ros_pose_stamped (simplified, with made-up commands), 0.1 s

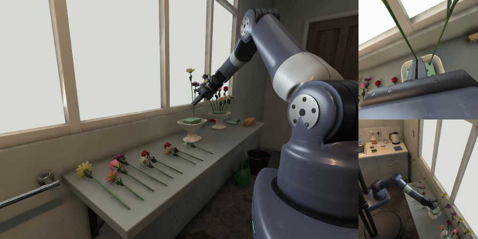R 492 -556 213, 71 -12 -69, -27 -95 -12, 3. Base. Camera 205 390 324, 36 -91 -21, -93 -37 0
pose: {position: {x: 0.4918, y: -0.5561, z: 0.2128}, orientation: {x: -0.907, y: 0.152, z: -0.393, w: 0.002}}
gripper: {position: 0.0027}
base: {forward: 0.0000, left: 0.0000, turn_left: 0.000}

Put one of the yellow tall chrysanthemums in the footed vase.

pose: {position: {x: 0.4956, y: -0.5560, z: 0.2128}, orientation: {x: -0.905, y: 0.156, z: -0.395, w: 0.002}}
gripper: {position: 0.0047}
base: {forward: 0.0000, left: -0.0001, turn_left: 0.000}
